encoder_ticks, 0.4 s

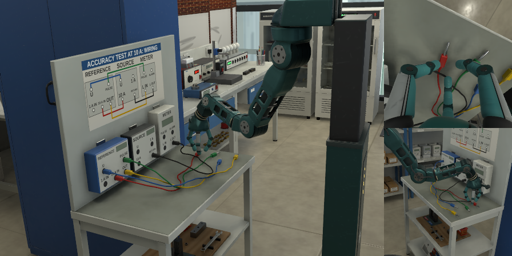R joints 29 26 82 12 -69 162, 536 -231 835, 1 0 -100, -98 20 -1, 38, tips 0 -27 152, 23 14 153, -23 14 153. Torso joints 676. Base. Camera -275 1485 1535, 42 -86 -30, -90 -43 -5
2383,2344,2979,2188,1262,3892,38,0,-27,152,23,14,153,-23,14,153,676,0,0,2048

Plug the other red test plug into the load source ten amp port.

2400,2374,2916,2273,1259,3753,38,0,-27,152,23,13,153,-23,13,153,676,0,0,2048
